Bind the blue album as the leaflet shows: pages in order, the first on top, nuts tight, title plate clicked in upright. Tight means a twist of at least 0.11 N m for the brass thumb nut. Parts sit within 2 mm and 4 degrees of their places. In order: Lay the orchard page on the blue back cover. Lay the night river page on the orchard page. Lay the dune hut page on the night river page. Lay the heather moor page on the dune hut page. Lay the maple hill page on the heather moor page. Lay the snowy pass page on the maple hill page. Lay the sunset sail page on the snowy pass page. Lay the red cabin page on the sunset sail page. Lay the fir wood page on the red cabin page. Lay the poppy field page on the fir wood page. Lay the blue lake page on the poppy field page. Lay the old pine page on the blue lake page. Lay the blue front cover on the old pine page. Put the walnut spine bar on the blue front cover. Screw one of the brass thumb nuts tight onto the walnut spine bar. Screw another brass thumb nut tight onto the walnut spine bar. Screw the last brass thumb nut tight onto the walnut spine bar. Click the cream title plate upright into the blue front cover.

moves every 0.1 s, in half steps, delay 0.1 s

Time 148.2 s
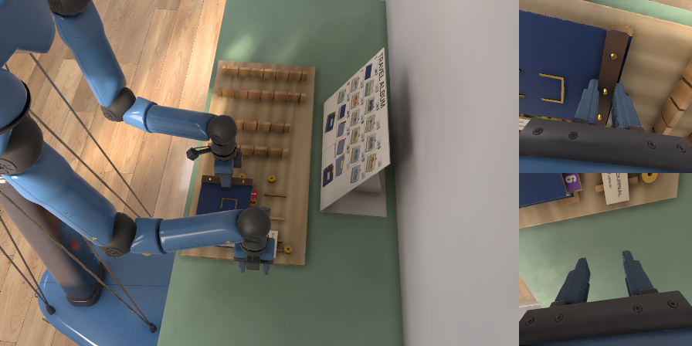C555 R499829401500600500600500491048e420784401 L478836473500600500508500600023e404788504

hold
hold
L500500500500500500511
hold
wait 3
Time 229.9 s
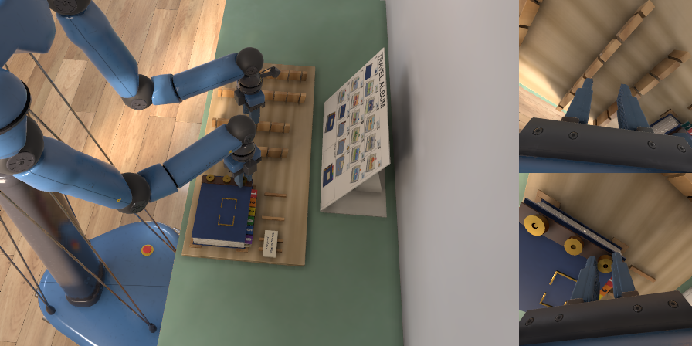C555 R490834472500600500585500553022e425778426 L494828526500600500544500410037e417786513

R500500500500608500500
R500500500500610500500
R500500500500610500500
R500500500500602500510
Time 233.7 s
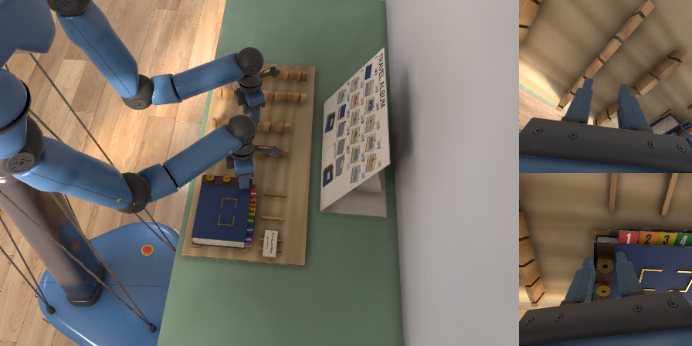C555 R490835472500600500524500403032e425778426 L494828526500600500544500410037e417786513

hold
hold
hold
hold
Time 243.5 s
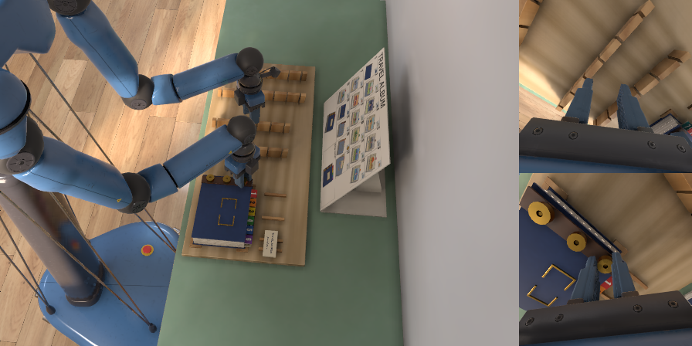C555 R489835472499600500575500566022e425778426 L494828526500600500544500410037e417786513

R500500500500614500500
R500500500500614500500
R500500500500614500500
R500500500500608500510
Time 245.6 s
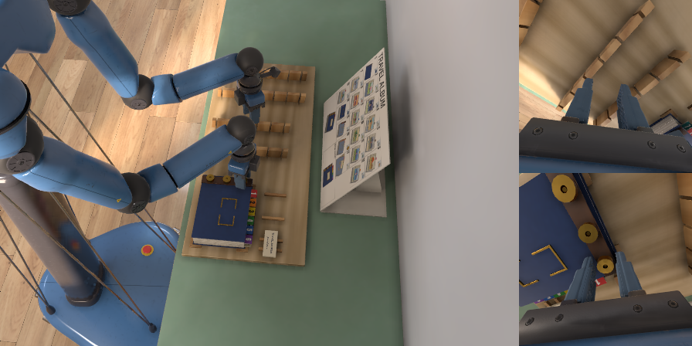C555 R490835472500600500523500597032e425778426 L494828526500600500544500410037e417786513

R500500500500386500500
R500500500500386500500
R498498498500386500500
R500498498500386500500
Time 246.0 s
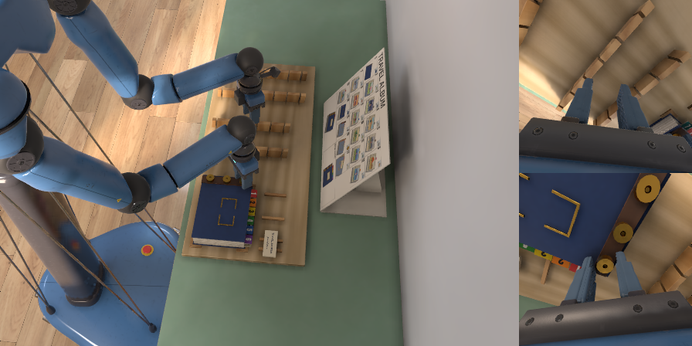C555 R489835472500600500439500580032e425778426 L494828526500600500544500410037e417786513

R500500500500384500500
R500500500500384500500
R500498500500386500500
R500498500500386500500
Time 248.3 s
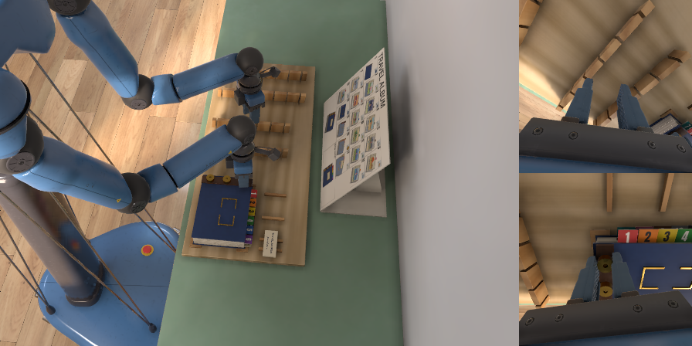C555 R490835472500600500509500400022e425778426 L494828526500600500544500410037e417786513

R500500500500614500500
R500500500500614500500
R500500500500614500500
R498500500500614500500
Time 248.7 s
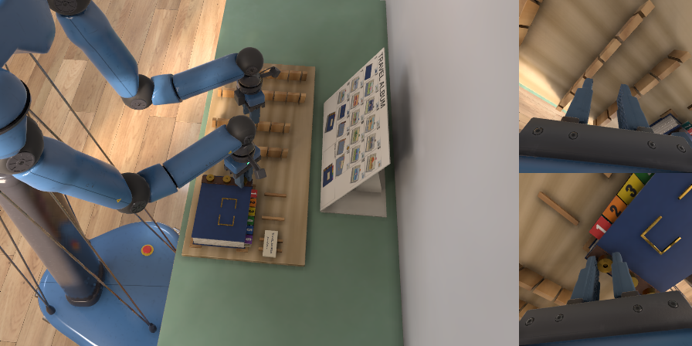C555 R490835472500600500422500438022e425778426 L494828526500600500544500410037e417786513

R498500500500614500500
R498500500500614500500
R498500500500614500500
R498500500500614500500
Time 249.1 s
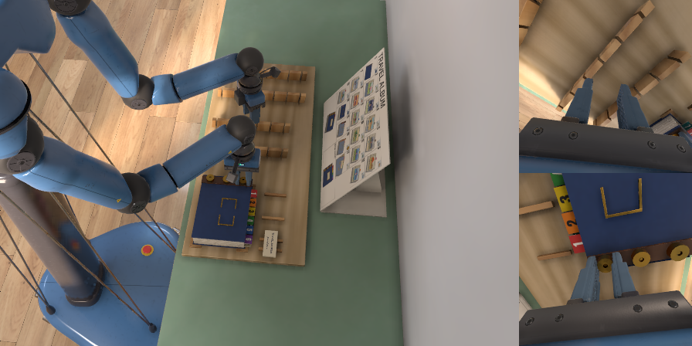C555 R490835472500600500402500520022e424778426 L495828526500600500544500410037e417786513

R500500500500614500500
R500500500500614500500
R500500500500614500500
R500500500500614500500
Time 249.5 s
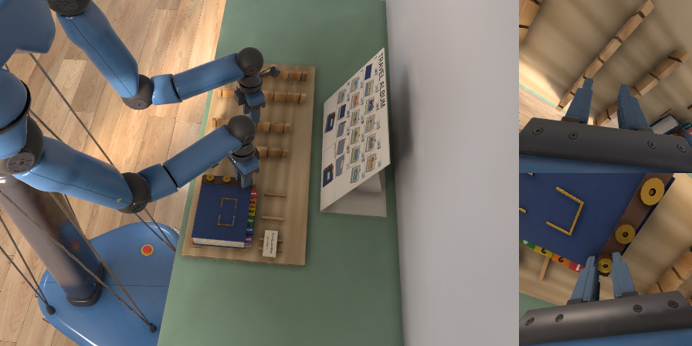C555 R490835472500600500454500589022e425778426 L494828526500600500544500410037e417786513

R500500500500614500500
R500500500500614500500
R500500500500616500500
R500500500500614500500
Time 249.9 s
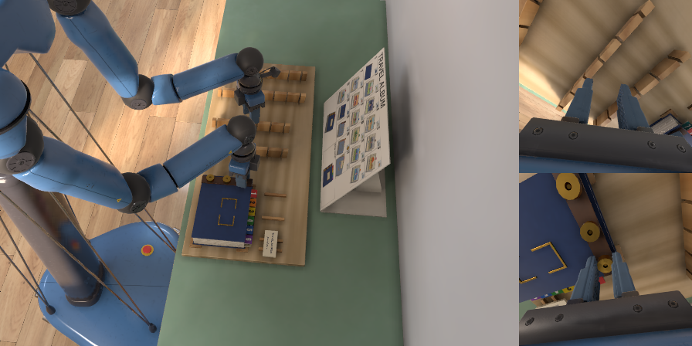C555 R490835472500600500539500592022e425778426 L494828526500600500544500410037e417786513

R500500500500614500500
R500500500500614500500
R500500500500614500500
R500500500500614500500
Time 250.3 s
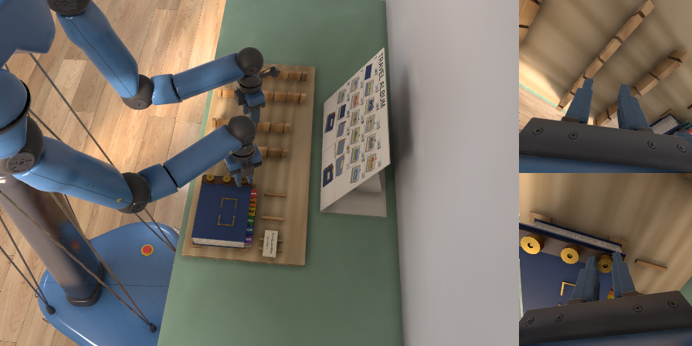C555 R490835472500600500596500528022e425778426 L494828526500600500544500410037e417786513

R500500500500614500500
R500500500500606500510
R500500500500566500500
R500500500500524500500
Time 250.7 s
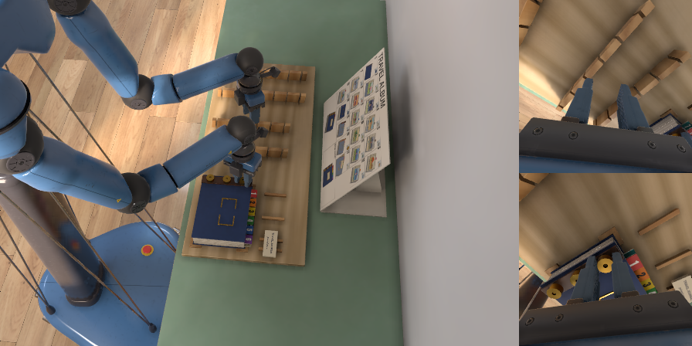C555 R490835472500600500584500446022e425778426 L494828526500600500544500410037e417786513

hold
hold
R500500500500500500500
hold
hold
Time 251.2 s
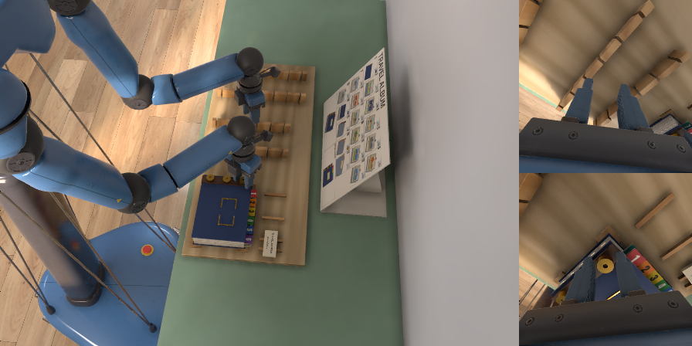C555 R490835472500600500578500437032e425778426 L495828526500600500544500410037e417786513

hold
R500498500500450500500
R500498500500402500500
R500500500500388500500
R498500500500386500500
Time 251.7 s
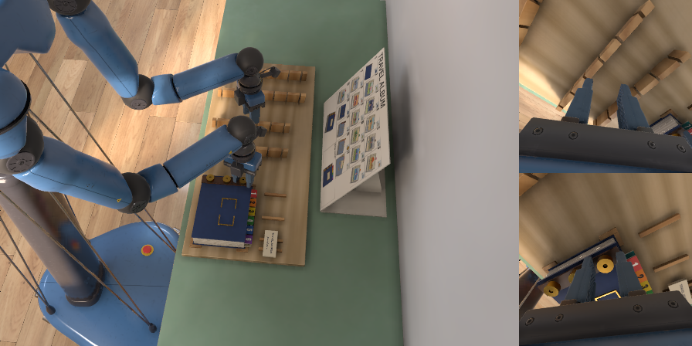C555 R490835472500600500595500470032e425778426 L494828526500600500544500410037e417786513

R498498500500386500500
R498500500500386500500
R500500500500386500500
R500500500500386500500
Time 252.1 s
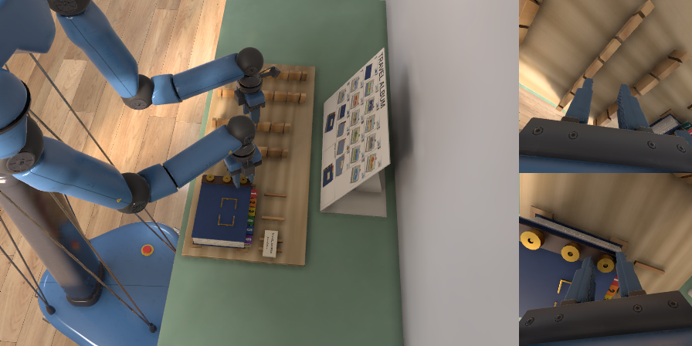C555 R489835472500600500584500554032e425778426 L494828526500600500544500410037e417786513

R500500500500386500500
R500500500500386500500
R498498500500386500500
R498498500500386500500
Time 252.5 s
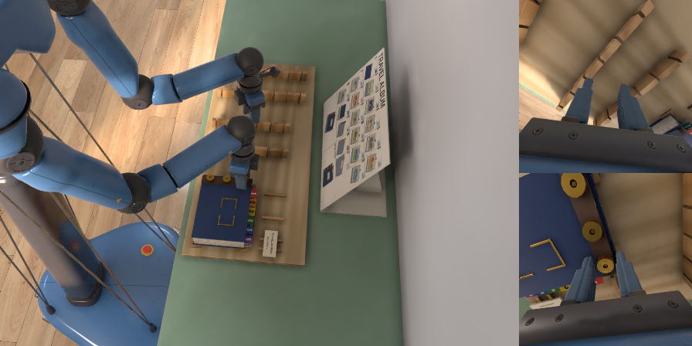C555 R490835472500600500512500599032e425778426 L494828526500600500544500410037e417786513

R500500500500386500500
R500500500500384500500
R500500500500386500500
R500500500500386500500
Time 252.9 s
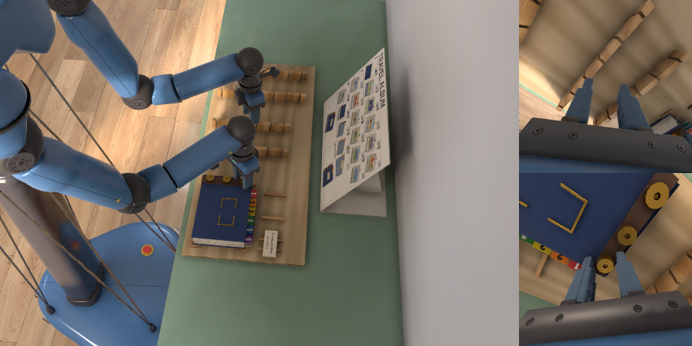C555 R489835472500600500430500572032e424778426 L494828526500600500544500410037e417786513

R500500500500386500500
R500498498500394500468
R500498500500434500500
R500500500500476500500
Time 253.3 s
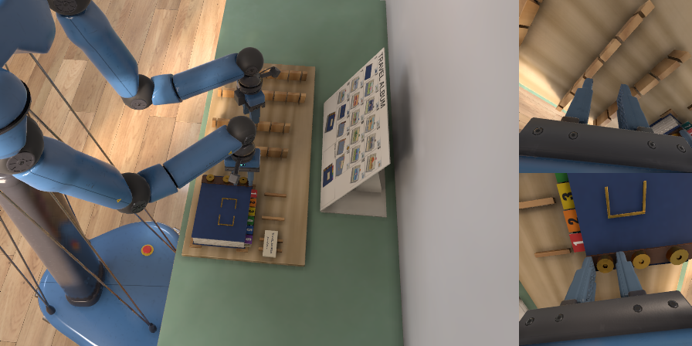C555 R490835472499600500400499494032e425778426 L494828526500600500544500410037e417786513

hold
hold
hold
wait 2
R500498500500546500500
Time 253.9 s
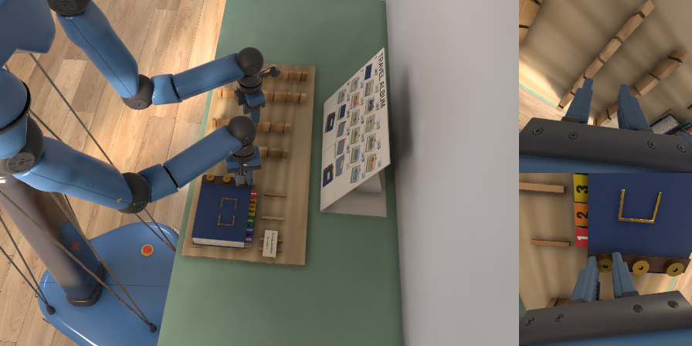C555 R490835472499600500401499484022e425778426 L494828526500600500544500410037e417786513

R500498500500592500500
R500498500500608500500
R498498500500608500500
R498498500498608500500
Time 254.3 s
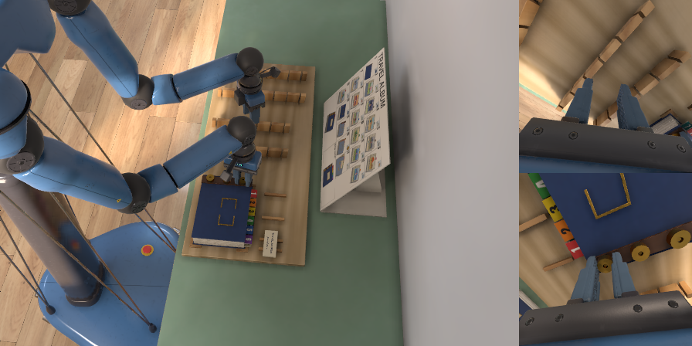C555 R490835472500600500404499529022e425778426 L495828526500600500544500410037e417786513

R500498500500608500500
R500498500500608500500
R500498500500608500500
R500498500500608500500
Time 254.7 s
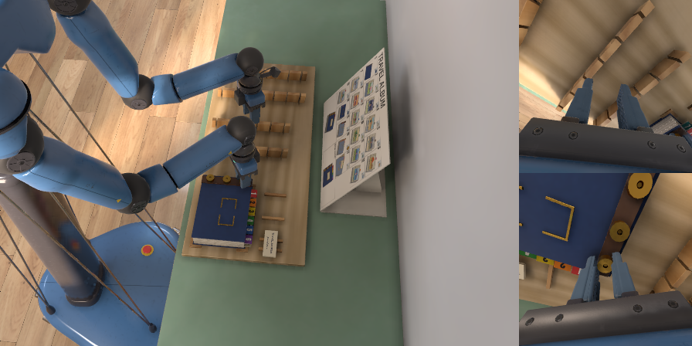C555 R490835472500600500467500594022e425778426 L495828526500600500544500410037e417786513

R500498500500610500500
R500498500500608500500
R500498500500608500500
R500498500500610500500
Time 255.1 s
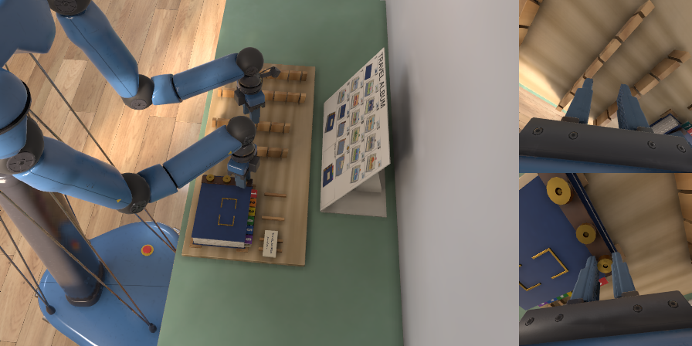C555 R490835472500600500548500588022e424778426 L495828526500600500544500410037e417786513

R500498500500608500500
R500498500500596500500
R500498502500580500500
R500498502500566500500
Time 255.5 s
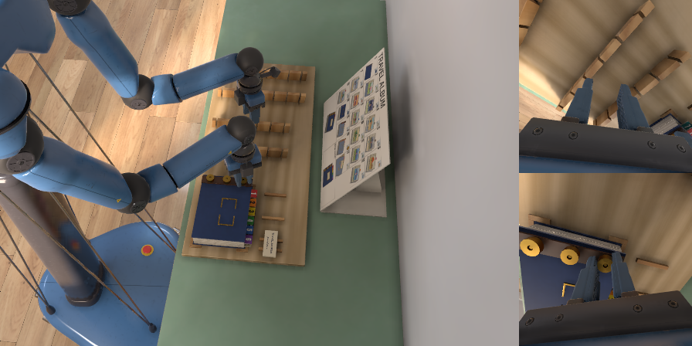C555 R490835472500600500594500535021e425778426 L494828526500600500544500410037e417786513

R500500500500550500500
R500500500500528500500
R500500500500510500500
hold
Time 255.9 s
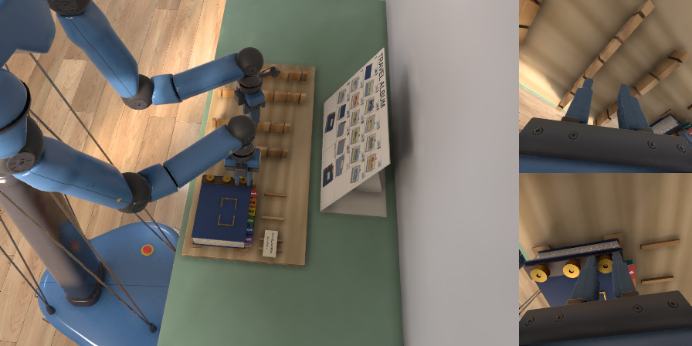C555 R490835472500600500600500491022e425778426 L494828526500600500544500410037e417786513

hold
R500500500500540500500
R500500500500576500500
R500500500500570500500
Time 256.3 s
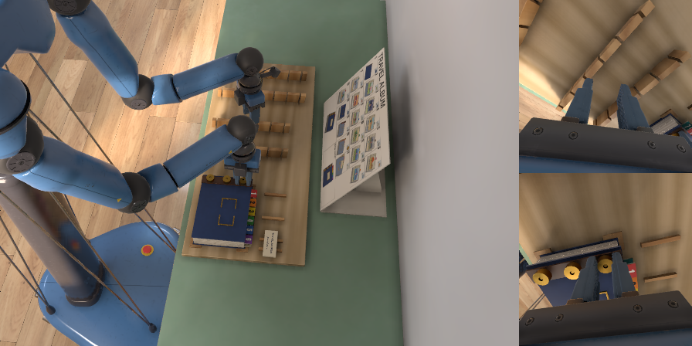C555 R490835473500600500598500478022e425778426 L494828526500600500544500410037e417786513

R500500500500550500500
R500498500500530500500
R500498500500512500500
hold
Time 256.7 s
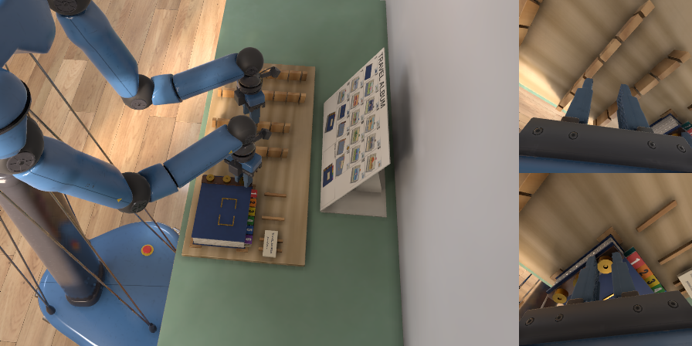C555 R490835473500600500582500443022e425778426 L495828526500600500544500410037e417786513

hold
R500498500500502500513
hold
hold
hold
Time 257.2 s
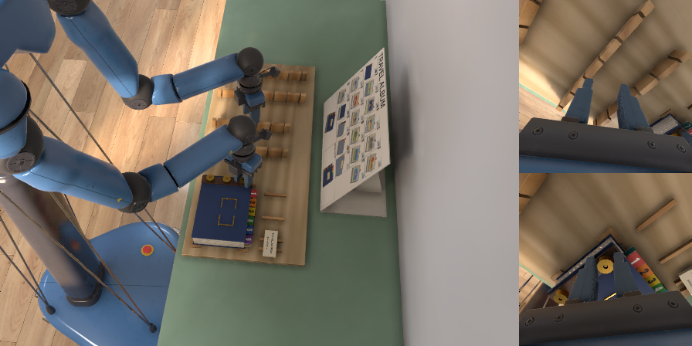C555 R490835473500600500582500442033e425778426 L494828526500600500544500410037e417786513

R498500500
hold
R500496498
R500488498
R507480485502496500500
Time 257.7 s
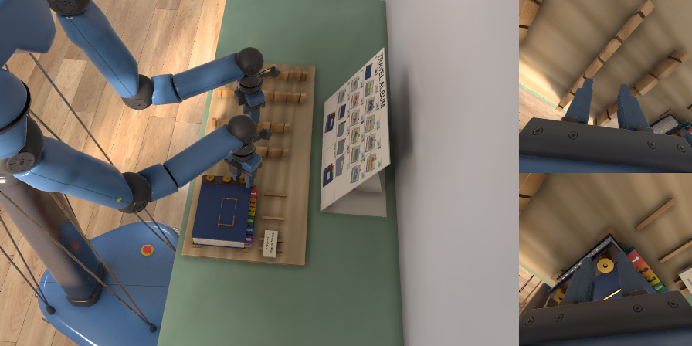C555 R490834472500600500581500442035e425778426 L494828526500600500544500410037e417786513

R515476462504486499500
R528478434506476499500
R539486412506470499500
R545500397509464498500
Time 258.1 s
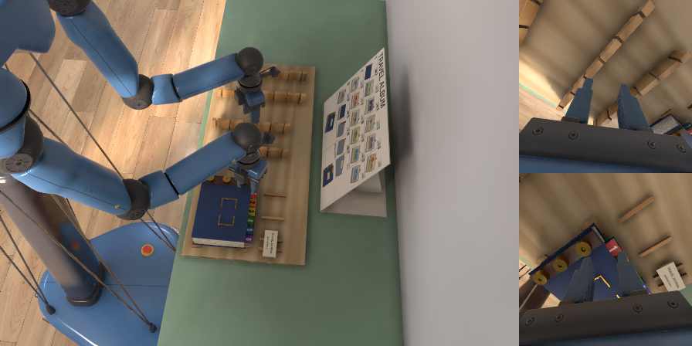C555 R495830462500600504588502453035e425779422 L494828526500600500544500410037e417786513

R547514389509460496500
R546524395509462496514
R542532406509466496500
R532532427507474495500
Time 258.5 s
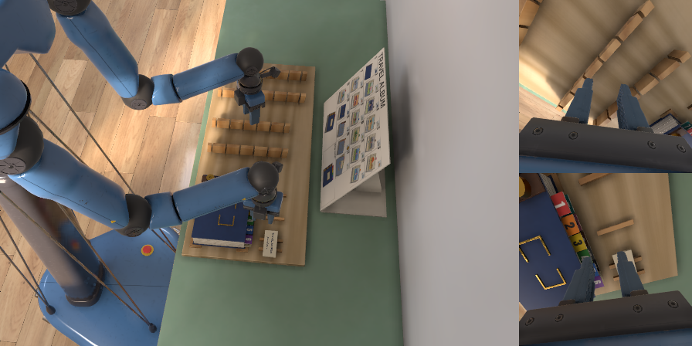C555 R504833441500599510597502477035e427780412 L495828526500600500544500410037e417786513

R519528455503484496500
R510520477500492498500
hold
hold
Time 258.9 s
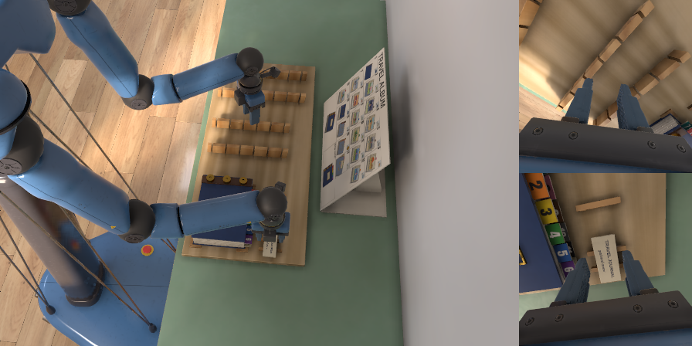C555 R509839429501599514600501491049e430780408 L495828526500600500544500410037e417786513

R500500500
hold
hold
hold
R500506500
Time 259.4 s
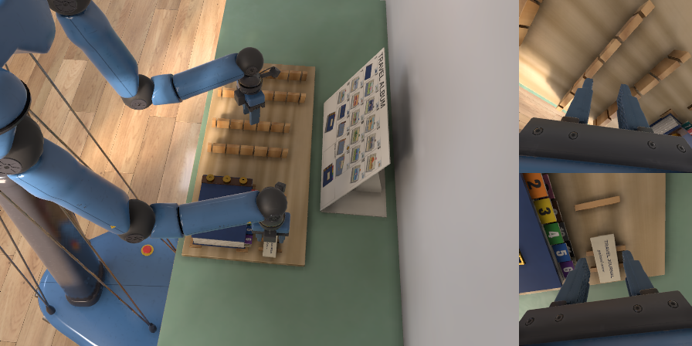C555 R509839429501599514600500491049e430780408 L494828526500600500544500410037e417786513

R500514500
R498520500
R500524498
R500520498
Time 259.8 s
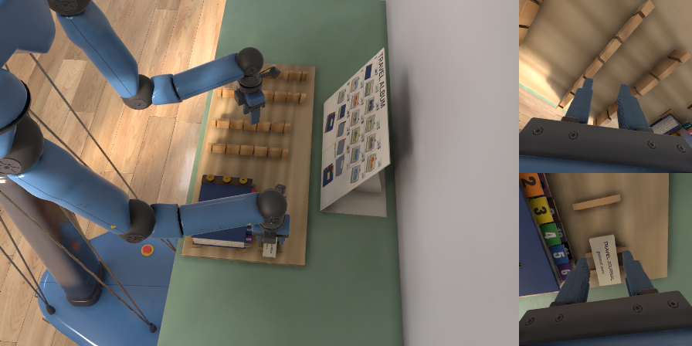C555 R509842429501599514600500491049e430780408 L494828526500600500544500410037e417786513

R500512500500500500460
R500506500500500500460
R500500500500500500460
hold
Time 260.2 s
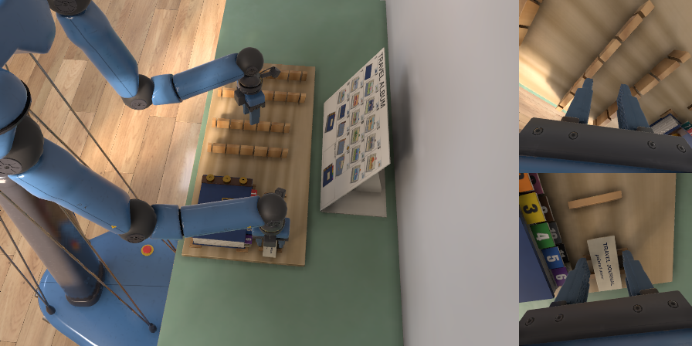C555 R509845429501599514600500491049e430779408 L495828526500600500544500410037e417786513

R498498500500500500461
hold
R500498500
R500488502
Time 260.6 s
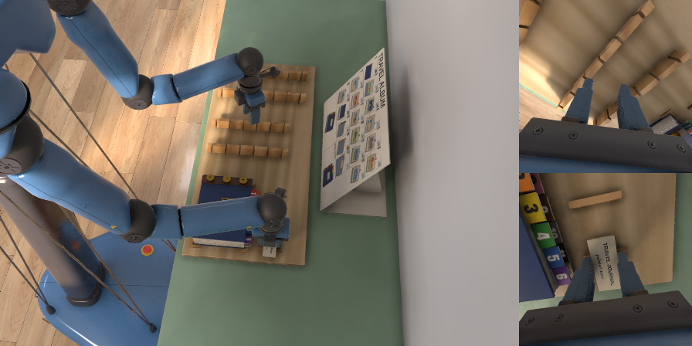C555 R509845429501599514600500491035e430779408 L494828526500600500544500410037e417786513

R493474505
R469460515
R444450528
R419452542
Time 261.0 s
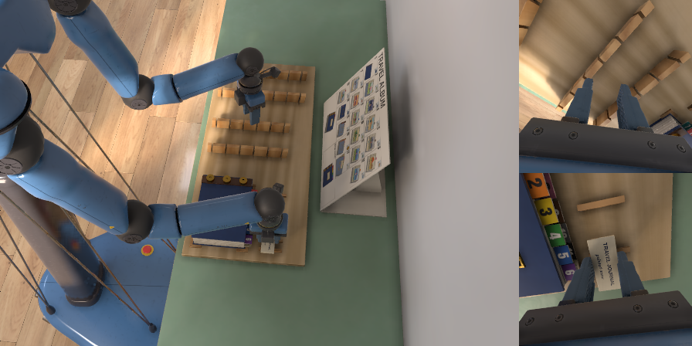C555 R508841430501599514600500491035e427781408 L495828526500600500544500410037e417786513

R403460551
R403476551
R414490545
R442498530 L500500500
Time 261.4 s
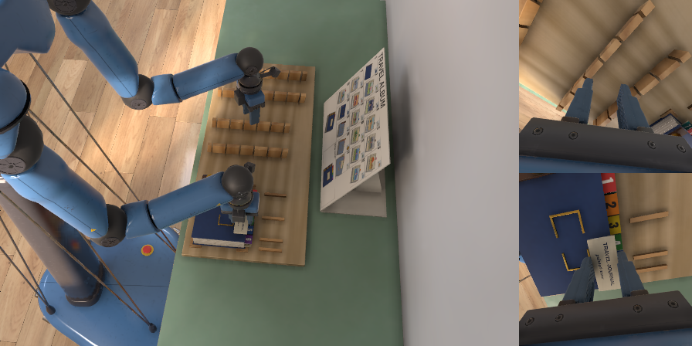C555 R487831440502599514600500491035e411786408 L494828526500600500544500410037e417786513

R470502517
R488502508
hold
hold
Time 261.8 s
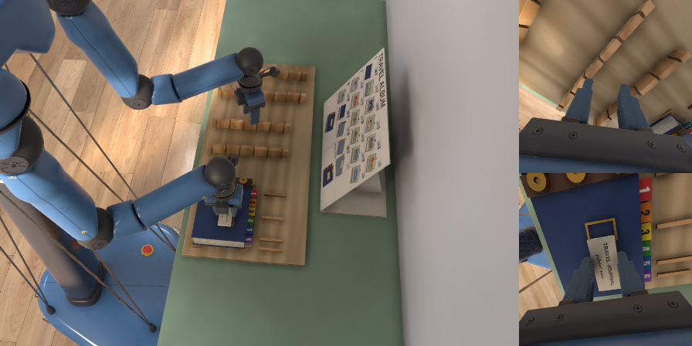C555 R479831445501599514600500491035e405787407 L494828526500600500544500410037e417786513

hold
R499500506
R502500513
R503500517
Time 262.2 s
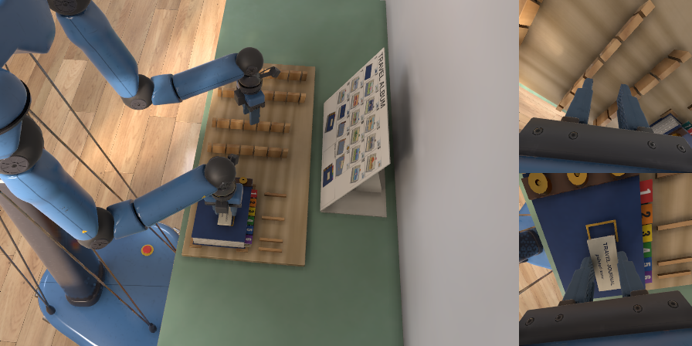C555 R479831446501599514600501491035e405787407 L494828526500600500544500410037e417786513

R503502519500502500500
R502508513
R501512504
R500514500
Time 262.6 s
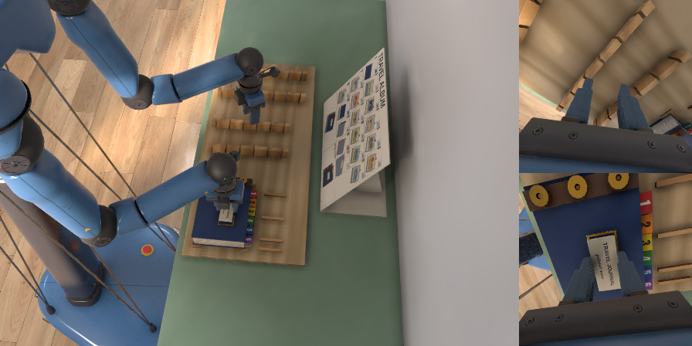C555 R479832449501599514600501490035e407787408 L494828526500600500544500410037e417786513

R498514500
R500512500
R500512500
R500510500
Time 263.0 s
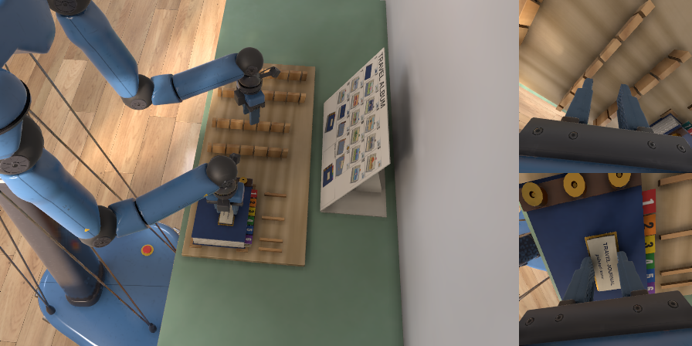C555 R479835449501599514600500490035e406787408 L494828526500600500544500410037e417786513

R498506500
R498510500
R498514500
R498516500
